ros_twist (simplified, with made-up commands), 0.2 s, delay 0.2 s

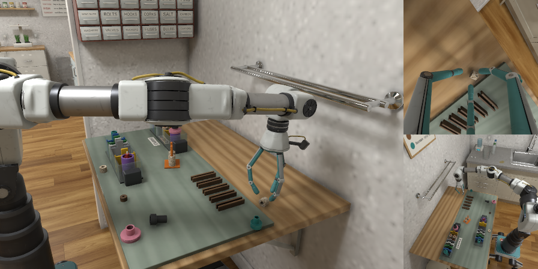R 718 -351 820, -8 -2 -100, -95 -31 9, 46, tips 0 -29 199, 25 15 200, -25 15 199. Base. Camera 185 -972 1332, 41 83 -38, 90 -44 0

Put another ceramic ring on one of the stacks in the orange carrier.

twist: {linear: {x: 0.000, y: -0.001, z: -0.015}, angular: {x: 0.00, y: 0.00, z: 0.00}}
gripper: {position: 0.045}
thumb: {thumb_x: 0.000, thumb_y: 0.000, thumb_z: 0.000}
index: {index_x: 0.000, index_y: 0.000, index_z: 0.000}
middle: {middle_x: 0.000, middle_y: 0.000, middle_z: 0.000}
cmd_vel: {linear: {x: 0.000, y: 0.000}, angular: {z: 0.00}}
